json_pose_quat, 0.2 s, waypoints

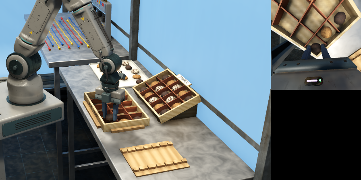R 251 -340 910, 0 -1 -100, 42 -91 1, 35. Base. Camera -678 -1529 1706, 61 68 -41, 76 -65 4
{"arm": {"position": [0.251, -0.340, 0.910], "rotation": [0.005, 0.977, 0.215, 0.001], "gripper": 0.035}, "base": [0.000, 0.000, 0.000]}

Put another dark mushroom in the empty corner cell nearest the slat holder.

{"arm": {"position": [0.251, -0.340, 0.898], "gripper": 0.034}}
